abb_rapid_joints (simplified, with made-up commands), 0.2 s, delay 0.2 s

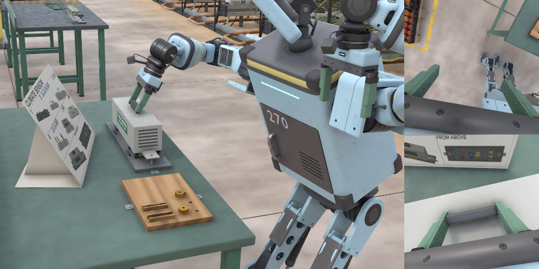R joints 135 108 -103 132 -106 77 -146, 369 -497 148, 46 -8 -88, -17 -99 0, 79. L joints 30 118 35 116 -44 110 -138, 282 367 402, 0 0 -100, 0 -100 0, 110. Torso joints 437. Base. Camera 1115 1163 754, -49 -79 -36, -86 51 4
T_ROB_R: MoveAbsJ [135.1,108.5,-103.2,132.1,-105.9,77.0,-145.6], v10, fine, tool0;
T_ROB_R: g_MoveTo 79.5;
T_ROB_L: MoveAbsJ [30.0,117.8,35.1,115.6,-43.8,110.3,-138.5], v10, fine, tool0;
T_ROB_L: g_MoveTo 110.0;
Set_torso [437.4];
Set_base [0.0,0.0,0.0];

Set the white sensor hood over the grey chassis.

T_ROB_R: MoveAbsJ [134.3,108.7,-103.8,132.3,-106.7,75.9,-145.4], v20, fine, tool0;
T_ROB_R: g_MoveTo 69.8;
T_ROB_L: MoveAbsJ [30.0,117.8,35.1,115.7,-43.9,110.3,-138.5], v10, fine, tool0;
Set_base [0.1,-0.2,0.0];
